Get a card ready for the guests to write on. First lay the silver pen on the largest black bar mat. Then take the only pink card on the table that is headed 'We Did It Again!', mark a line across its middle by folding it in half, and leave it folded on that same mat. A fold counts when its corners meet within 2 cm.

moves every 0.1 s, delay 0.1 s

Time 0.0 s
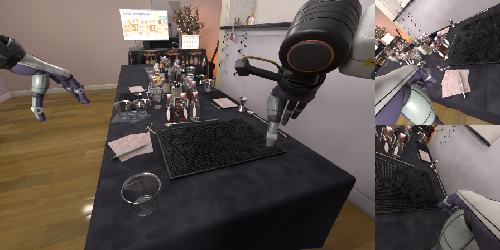C529 R550549336500600500545500590093t515490622i521603619m504605623r487605619l472601598e602510260 L422543354500600500455500410094t515510622i521397619m504395623r487394619l472398598e378550283

hold
Lm500501500
Li498500500m500515501r500508502l500502501
Li496500500m500539494r500536501l501519507
Li495500500m501558477r501558485l504543503
Lm502552466r503561465l509561482
Lm502530470r504539462l509549468
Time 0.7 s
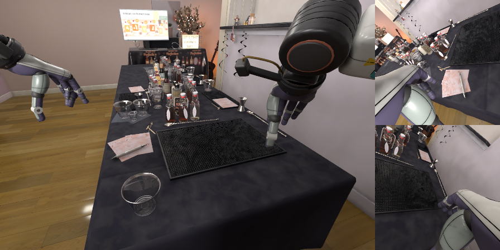C529 R549549336500600500545500590093t515490622i521603619m504605623r487605619l472601598e602510260 L421543354500600500456500410075t515510622i517397619m505444612r487441615l474429605e378550283

Li499500500m501511483r503517471
Lm501503493l503508484
hold
L501501501500498500500t500496500i500503501r500501497l501501497
L503504502500496500500t500492500i500506502l501500498
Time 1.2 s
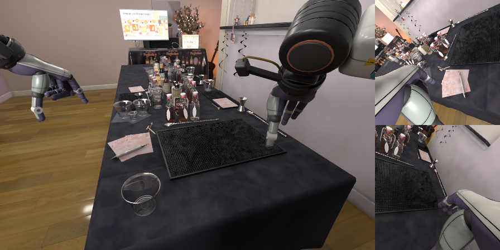C529 R549549336500600500545500590093t515490622i521603619m504605623r487605619l472601598e602510260 L422543354500600500456500410065t515510622i516397619m506463587r491468579l481468573e378550283

L505507505500492500500t500490500i500509503
R500499499 L508510507500489500500t500490500i499510503
L510513509500486500500t500490496i499510497
L510516510500484500500t500488489i500511491
L511516510501483500500t500490487i501511485
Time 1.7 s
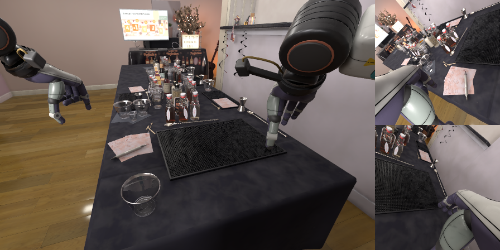C529 R550549336500600500545500590093t515490622i521603619m504605623r487605619l472601598e602510260 L425548358500600500475500403043t515495620i515411621m507463587r491469578l481468571e378549283

L511515509501483500500t501491488i502510486
L510515509500483500500t501492493i501510492
L510516511500483500500t501491495i501510497
L510516511501482500500t500495498i500503499
L511516511501482500500t500496498i500503499
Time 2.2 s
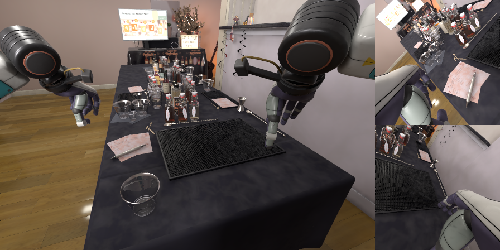C529 R549549336500600500544500590093t515490622i521603619m504605623r487605619l472601598e602510260 L431557364500600500507500400020t516480606i517427606m507464587r491469578l481468571e378543286

L511517511500483500500t500496499i500502500
R500499499 L512518511500483499500i501505499m500501499r500500499l501500499
R502500500 L513518511500483499500t501500500i500501500m499500500r500500499l501500500
L512518511501483500500t501500500i500501500
L511518510501483500500t501495498i501505498m500501498r500501498l501500498
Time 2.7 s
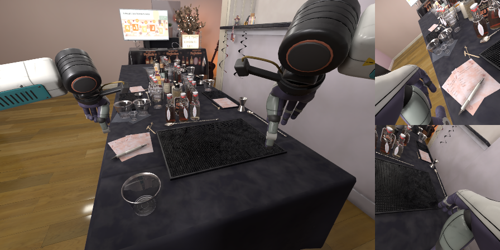C529 R549549336500600500545500589093t515490622i521603619m504605623r487605619l472601598e602510260 L438568370500600500540500408015t517476604i517430605m506464586r491469578l481468571e382528293

L510518509500483500500t500499499i500499500m500500501r500500501l501500500
L510521509500485500500i500499500m500500501r500500501e521483521
R500499499 L511526510500489500500t500502501i499497501e522489521
L511532511500493499500
L510533510
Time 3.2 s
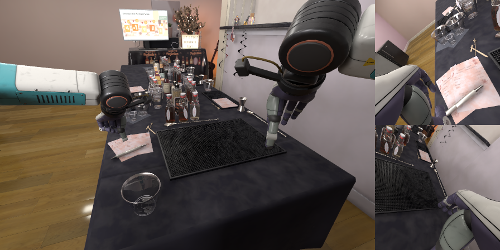C529 R549549336500600500545500590093t515490622i521603619m504605623r487605619l472601598e602510260 L444581376500600500562500422014t517475604i517430605m506464587r491469579l482468570e394515305

L507528507
L504520504r500500499
L502510501
L501503500
hold
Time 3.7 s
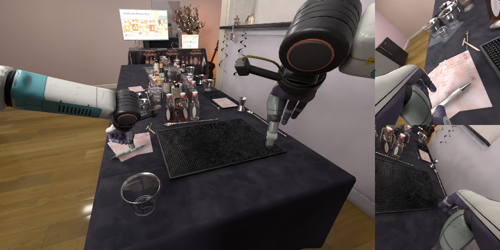C529 R549549336500600500544500590093t515490622i521603619m504605623r487605619l472601598e602510260 L447592379500600500563500423014t517475604i517430605m506464587r492469578l482468570e401515311

hold
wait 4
L499498499
hold
hold
L500500500
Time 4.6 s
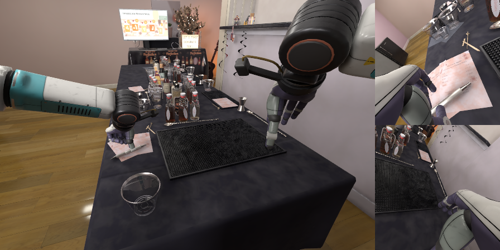C529 R549549336500600500544500590093t515490622i521603619m504605623r487605619l472601598e602510260 L447592379500600500563500423014t517475604i517430605m506464587r492469578l482468570e401515311

L500502500
L500503500
L500505500
L500505499
L500505499
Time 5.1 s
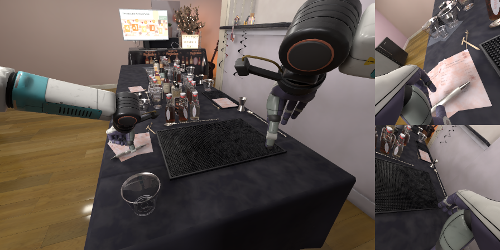C529 R549549336500600500544500590093t515490622i521603619m504605623r487605619l472601598e602510260 L447594379500600500563500423014t517475604i517430605m506464587r492469578l482468570e401515312

L500505500
L500505500
L500505500
L500505499
L500505499
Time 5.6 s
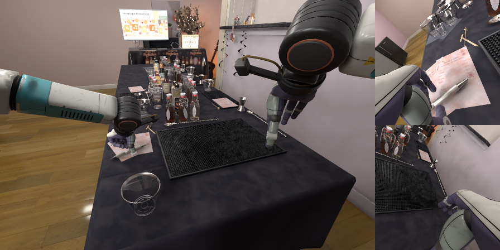C529 R549549336500600500544500590093t515490622i521603619m504605623r487605619l472601598e602510260 L447597379500600500563500423014t517475604i517430605m506464587r492469578l482468570e402516312

L500505499
L500505500
L500505500
L500505500
L500505500
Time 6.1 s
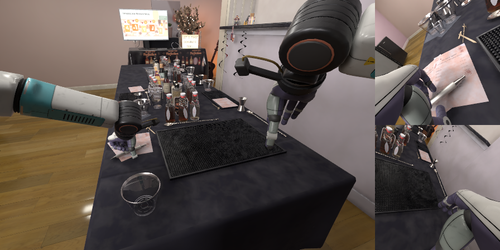C529 R549549336500600500544500590093t515490622i521603619m504605623r487605619l472601598e602510260 L447600379500600500563500423014t517475604i517430605m506464587r492469578l482468570e403516313

L500505499
L500499500
L500499500
hold
hold
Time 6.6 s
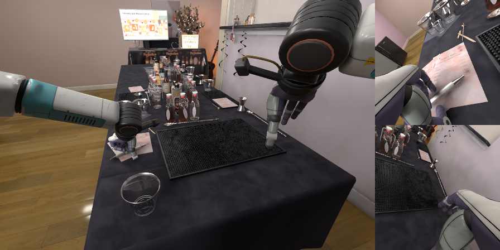C529 R549549336500600500544500590093t515490622i521603619m504605623r487605619l472601598e602510260 L447601379500600500563500423014t517475604i517430605m506464587r492469578l482468570e403517314

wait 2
L499500499
Lt500496500i500503500
L500501499500500501500t500495500i500504500
Li501504500
Lt500497500i501504500
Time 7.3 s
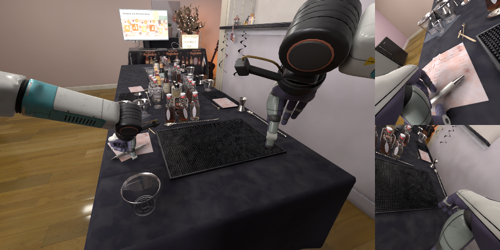C529 R549549336500600500544500590093t515490622i521603619m504605623r487605619l472601598e602510260 L447601379500600500563500423009t517472604i517432605m506464587r492469578l482468570e403517314

Li501504500
Lt500498500i500504500
Lt500498500i500505500
Lt500497500
Li501505499
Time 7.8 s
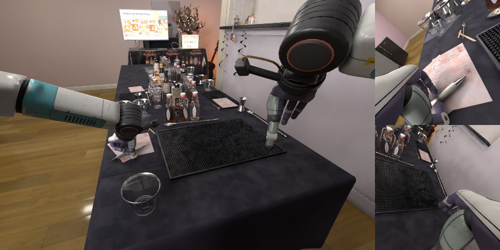C529 R549549336500600500544500590093t515490622i521603619m504605623r487605619l472601598e602510260 L447601379499600500563500423003t517468604i518437605m506464587r492469578l482468570e404517314

Lt500497500i501505499
Lt500497500i501505499
Lt500497500i500505499
L500499500t500499499i500502499m500500499
L500496500t501496497i501505497m500501496r500501496l501500497
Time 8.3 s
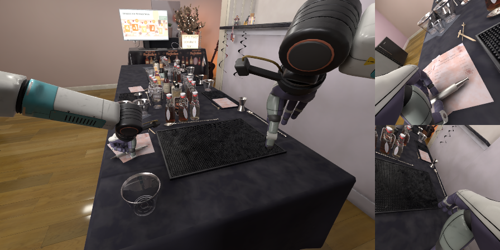C529 R549549336500600500544500590093t515490622i521603619m504605623r487605619l472601598e602510260 L447601379500600500563500423000t517465605i519441604m506464587r492469578l482468570e404517314

L500491500m501502496l502501496
L500488499m501502496r500501496
L500487499m500502496r500501496l502501496
L500485500500501500500m500502496r500501496l501501496
L501480501500502500500m500501496r500501496
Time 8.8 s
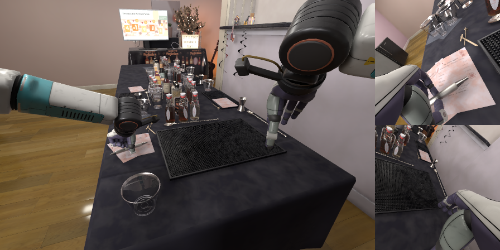C529 R549549336500600500544500590093t515490622i521603619m504605623r487605619l472601598e602510260 L447596378500600500563500422000t518464604i519442604m507467581r492470574l483469565e402515313

L505473504500504500500m500501496r500501496l501500497
L513468509500506500500m500501496r500501496
L526476518500506500500
L538488526500506500500m500500497r500500496l500499498
L544497530500506500500
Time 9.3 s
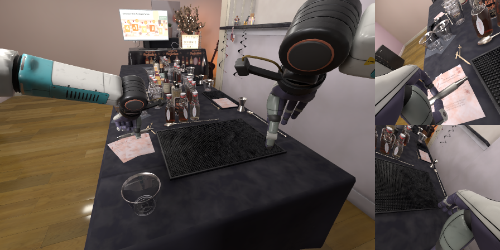C529 R549549336500600500544500590093t515490622i521603619m504605623r487605619l472601598e602510260 L455583385500600500556500417000t518464604i519441604m507468576r492472569l484470561e405510313

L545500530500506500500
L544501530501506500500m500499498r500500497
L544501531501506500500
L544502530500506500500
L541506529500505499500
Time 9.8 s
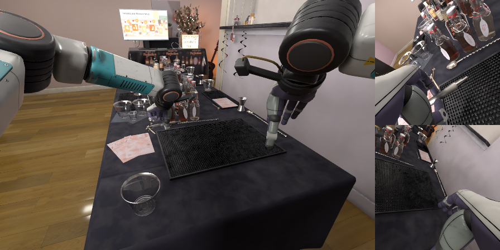C529 R549549336500600500544500590093t515490622i521603619m504605623r487605619l472601598e602510260 L480583401499600499546500411000t518464604i519441604m507467573r492471566l483469559e431507325

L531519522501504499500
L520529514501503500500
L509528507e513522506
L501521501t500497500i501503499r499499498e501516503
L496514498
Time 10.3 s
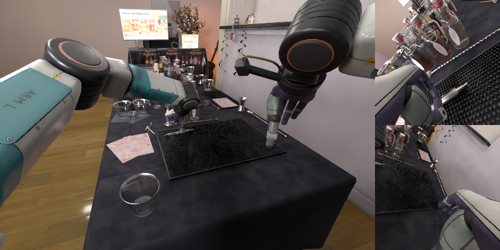C529 R549549336500600500544500590093t515490622i521603619m504605623r487605619l472601598e602510260 L492595410499600499541500409000t518462602i520446602m507467573r492471566l483469559e449517331

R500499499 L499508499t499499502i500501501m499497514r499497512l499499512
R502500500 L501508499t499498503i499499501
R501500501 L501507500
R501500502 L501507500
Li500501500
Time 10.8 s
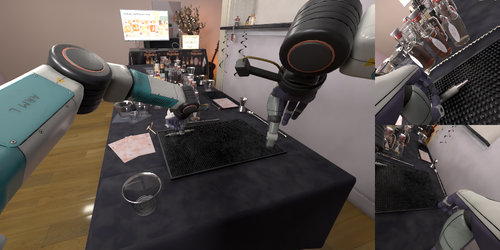C529 R550549336500600500545500589093t515490622i521603619m504605623r487605619l472601598e602510260 L493597411500600500541500409000t517456600i519444603m506464586r491468578l482468570e449520331

Lt501501504i500501500
L499505499t501508505i500497501
L498498498t501513506i499494501
R499499499 L498488497t501519505i499491501
R500499502 L498474500500501500500t501521503i498490501
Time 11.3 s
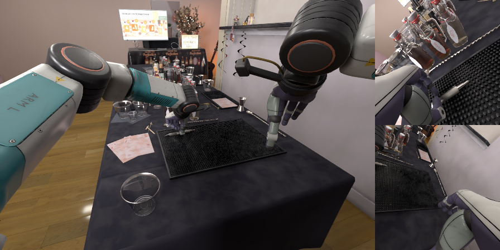C529 R549549335500600500545500589093t515490622i521603619m504605623r487605619l472601598e602510260 L493596410499600500541500409000t517463604i519440604m506464586r491468578l482468570e449519331

R499499502 L495462499500502501500t499513500i498489501
L485460495499503502500t499508500i498489500
L475467491498504502500t499505502i499489500
R499500499 L463481486498504502500t498508505i498489505
L455493483499503502500t498510509i498489510
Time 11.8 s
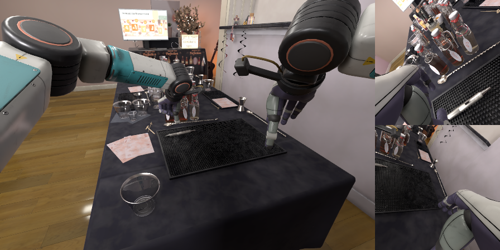C529 R549549336500600500544500590093t515490622i521603619m504605623r487605619l472601598e602510260 L484578407497600499536500407023t517481606i517423605m506464586r491468578l482468570e441510328

L454500482498503502500t499511512i499489514
R501500500 L456503483498504502500t499511512i500492512e456503484
L456507483499504502500t499510507i501494506e457508483
R500499500 L459513485499503502500t501511504i501493501e464511485
L471522489499502502500t502511501i500489497e477513491
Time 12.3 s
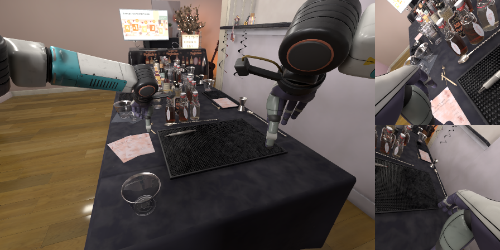C529 R549549336500600500545500590093t515490622i521603619m504605623r487605619l472601598e602510260 L459580398493600497530499405047t515498621i515408622m506464586r491468578l482468570e416509319

R500500499 L483527493t502511500i500489497
L491524497t499507500i500493498
L497515499
L500506500500500500500
R501500500
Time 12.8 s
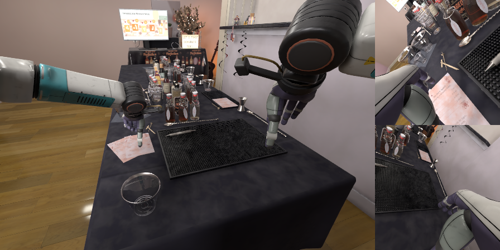C529 R549549336500600500544500590093t515490622i521603619m504605623r487605619l472601598e602510260 L453591396492600496528499404065t515510622i516397619m506464586r491468578l482468570e409514317

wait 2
Li500499500
Lt500504499i501494497m500495506r500500502
Lt500513496i502484492m499477521r498492515l499497508
Lt500521490i504478486m498438528r494456536l494476528
Lt501521486i505480484m498419514r495422529l488438528
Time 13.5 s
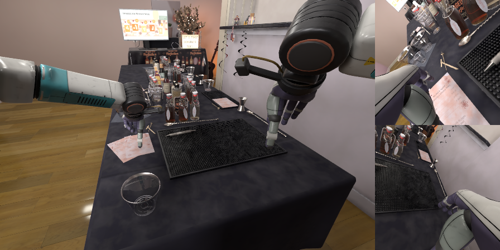C529 R549549336500600500544500590093t515490622i521603619m504605623r487605619l472601598e602510260 L452591396492600496528499404085t515518620i517386614m505451601r490464587l481467575e409514317

Lt500514488m499433499r498415507l486419504
Lt499508492i502494493l492435485
Lt500503495m500484492r502475489l498467480
Lm501491494r501488492l501489489
L500501499l501494493
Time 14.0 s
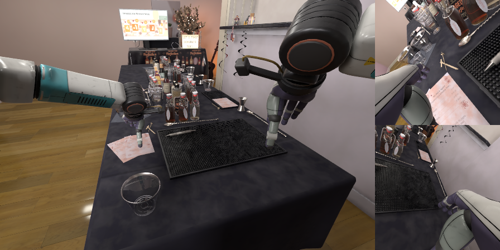C529 R549549336500600500544500590093t515490622i521603619m504605623r487605619l472601598e602510260 L452591396492600496528499404094t515537606i521370600m503372606r487374604l468381584e409514317

L501507499500499500500l500496495
L501513498500497500500l500497496
L501517498500496500500
L501517498500496500500
L501513499
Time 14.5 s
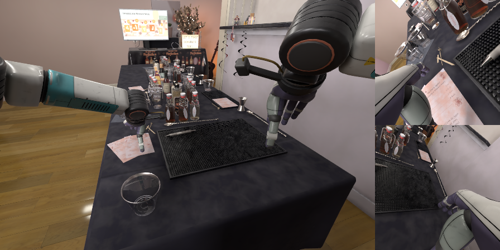C529 R549549336500600500544500590093t515490622i521603619m504605623r487605619l472601598e602510260 L453598395492600495533498405094t515537605i521370599m504368603r488368600l468376577e411516319

L501509500
L500507500
L499506499
hold
hold
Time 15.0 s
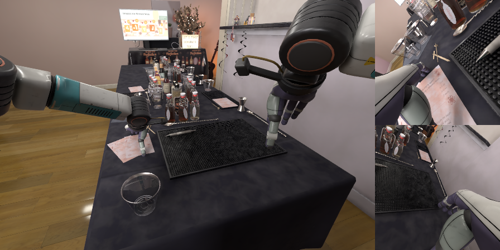C529 R549549336500600500544500590093t515490622i521603619m504605623r487605619l472601598e602510260 L453602395492600495534498406094t515537605i521370599m504368602r488368600l468376577e413517320

Li500502501m499501501l500501501
L500502499t500497502i500505504m499504504r500503503l501503504
L500502498500500500500t500493505i500508507m500508507r500507507l502505507
L500502497t500491508i500510509m500511509r500510509l503507509
L500502496t500488510i500511509m500514511r500511509l502508509
L500502496499500500500t500488510i500508506r500505504l501503504
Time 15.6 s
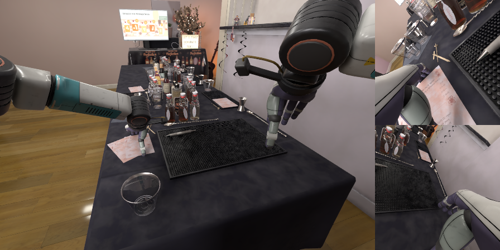C529 R549549336500600500544500590093t515490622i521603619m504605623r487605619l472601598e602510260 L454601395492600496534498406094t515536606i521374604m504369605r488374606l470381584e413517320

L500503495t500489508i500509506m500510506r500505504l501503503
L500503495m500512506
L500502495
L500501495498500500500t500490507i500507504m500509504r500505503l500502502
L500501495t501485507i500515507m500514506r500507504l500505504
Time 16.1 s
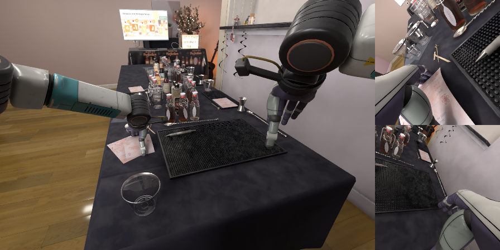C529 R549549336500600500544500590093t515490622i521603619m504605623r487605619l472601598e602510260 L454600394492600496534499406094t515531611i521379609m504373611r488380611l472387589e412517320

L500501495498500499500t501475511i500520509m500517507r500508505l500506505
L500501496l500505504
L500503496i500515505r500505503l500503503
Lt501493502i500508503m501507503r500503502l500503502
Lt501503497i500502501m501503502r500503501
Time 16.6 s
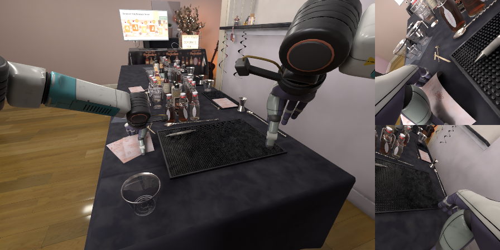C529 R549549336500600500544500590093t515490622i521603619m504605623r487605619l472601598e602510260 L455598393493600495534497406094t515516619i521392615m503385616r488389616l472393595e412516319

Lt501504497m501503502r500502501l500502501
Lt500504499m501504502r500503502l500503502
Li501502501m501504503r500504502
Lt500502500
Lr500504501l500502501
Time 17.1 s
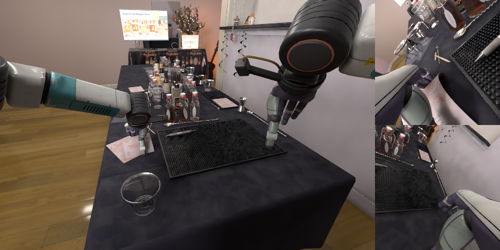C529 R549549336500600500544500590093t515490622i521603619m504605623r487605619l472601598e602510260 L454598393492600496534499406094t515520617i521393616m503386617r488392618l472397598e411516319

L499504498498500499500t500496501i500504502m500505502
L499500497499500498500t500491503i500506503m500507503
L499498497499500497500
L500497497499500497500t500491502i500507503m500508503r500503500l500501501
L500497498499499497500t500492502i500506503m500507503r500504500l500502502
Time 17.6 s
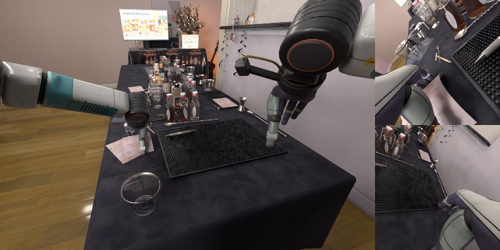C529 R549549336500600500544500590093t515490622i521603619m504605623r487605619l472601598e602510260 L454598392494600497534499406094t515515619i521397618m504389620r488395619l472400599e410516318

L500497498499499497500t500493501i500506502m500507503r500504500l500503502
L500497498499500497500t500495501r500504500
L500498498t500496501i500504501m500505502r500503500l500502501
L500498498499500498500t500496501i500503501m500505501r500503500l500502501
Lt500492503i500507502m500509500r500504500l501504502
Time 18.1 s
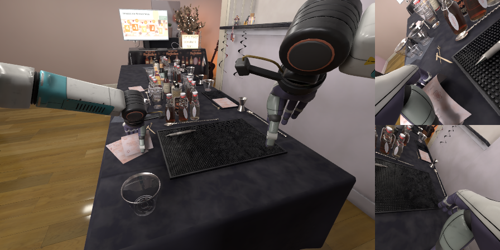C529 R549549336500600500544500590093t515490622i521603619m504605623r487605619l472601598e602510260 L455596391498600496534496406091t515506621i521404621m504397623r488401619l472403601e408516317

L500499499499500499500t500491503i500508502m500510500r499507500l501506502
L501500499t500490502i500508501m500509499r499508500l500507503
Lt500492501i500506501m500506500r500507500
L500500498t500494500i500505501m500505500r500506500l500504502
L500500498t500494499i500505500m500505500r500505500l500504501
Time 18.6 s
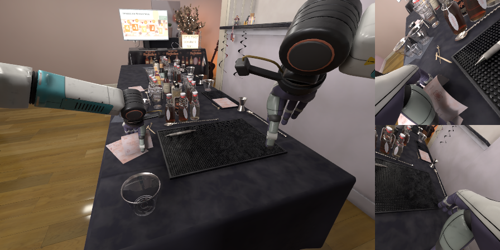C529 R549549336500600500544500590093t515490622i521603619m504605623r487605619l472601598e602510260 L455596391500600494534495406071t515496624i521413623m504408623r487410619l472410604e407516316

L500500498t500496499i500504500
Lt500494499i500506500m500506500r500504500l500504501
L500500498t500493499i500507500m500507500r500507500l501505502
L501500498t500493499i500508500m500508500r500508500l501506502
Lt500493499i500507500m500507500r500507500l500506501
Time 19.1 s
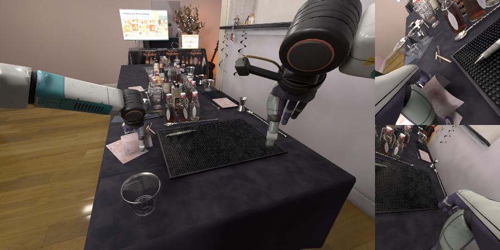C529 R549549336500600500544500590093t515490622i521603619m504605623r487605619l472601598e602510260 L455596390500600494534495406056t515488623i521420623m504414623r487417619l472416606e407516316

L500501499t500492498i500508499m500508499r500507500l500506501
L500501498t500492498i500508499m500508499r500508500l500507501
Lt500493499i500507499m500508500r500507500l500507501
L500500498t500495499i500505499r500506500l500506500
Lt500494499i500506499m500506500r500506500l500506500
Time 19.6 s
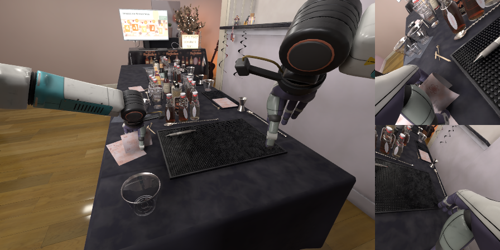C529 R549549336500600500544500590093t515490622i521603619m504605623r487605619l472601598e602510260 L455596389500600494534495406035t516478621i521431622m504426622r487429619l472427608e407516316

Lt500494499i500506500m500506500r500506500l500506500
Lt500495499i500505500m500505499r500505500
Lt500495499i500505499m500505499r500504500l500504500
Lt500495499i500505499m500505499r500505500l500504500
Lt500495499l500504500
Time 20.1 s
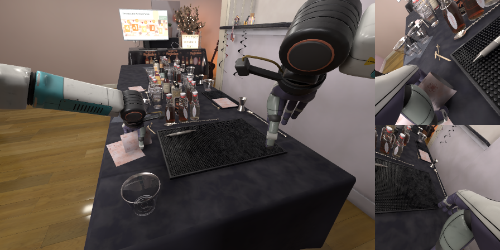C529 R549549336500600500544500590093t515490622i521603619m504605623r487605619l472601598e602510260 L455596389500600494534495406021t516471620i521439622m504433622r487437620l472435608e407516316

Li500503500
Lt500497500i500503500m500502501r500502500l501503500
Lt500497500m500502501r500502500
Lt500496499i500503499m500503500r500503500l500503500
Lt500494499i500505499m500505500r500505500l500504499
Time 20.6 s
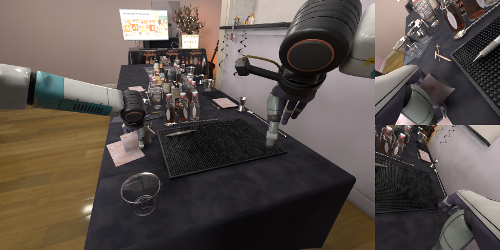C529 R549549336500600500544500590093t515490622i521603619m504605623r487605619l472601598e602510260 L455596389500600494534495406012t516467619i521443622m504438622r487441620l473440608e407516316

Lm500505499r500505500l500504499
Li500504499l500503500
Lt500495500i499504499m501504500r500504500l500504500
Lt501495499i499505498r500504500
Lt501494499i500505498m500504500r500504500l500504499
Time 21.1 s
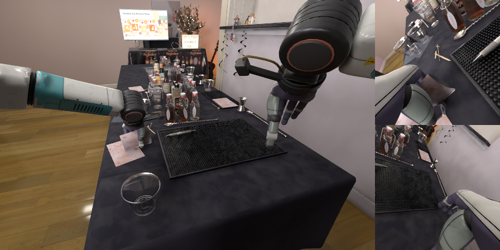C529 R549549336500600500544500590093t515490622i521603619m504605623r487605619l472601598e602510260 L455596389500600494534495406002t516462619i521447620m504444621r487447620l472445607e407516316

Lt501494498i500506498m500503500r500504500l500503499
hold
hold
Lt501493498i499507498m500502500l500501500
hold
L500495500
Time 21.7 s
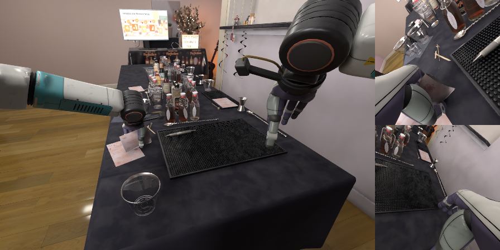C529 R549549336500600500544500590093t515490622i521603619m504605623r487605619l472601598e602510260 L455596389500600494534495406000t516462620i521448620m504448622r487451620l472450606e407516316

L500488500t501492498
L502480499m500502499
L505474497
L513474494i500507497
L523479490500501500500
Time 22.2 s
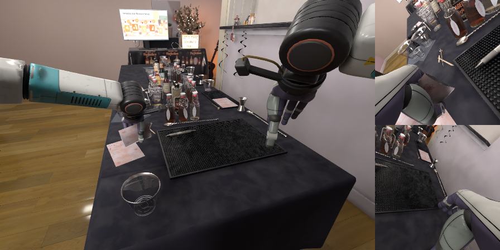C529 R549549336500600500544500590093t515490622i521603619m504605623r487605619l472601598e602510260 L456589389500600494534495406000t515461620i521448620m504449622r487451620l472450606e406513315

L533487487501502500500
L540494483i499508497
L544499481501502500500e523492511
L545500481502502500500e527493512
L545500481e530492512
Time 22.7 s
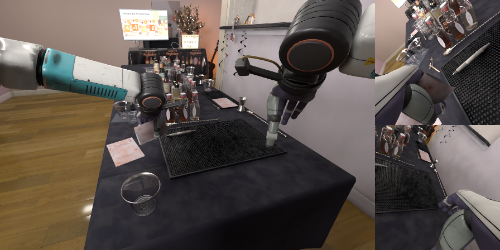C529 R549549336500600500544500590093t515490622i521603619m504605623r487605619l472601598e602510260 L475582381500600496531496405000t516461620i521447620m504449622r487452620l472450606e415508318

L545500481501502500500
L542504482501502500500
L538511484501501500500
L526518489501501499500
L511522495
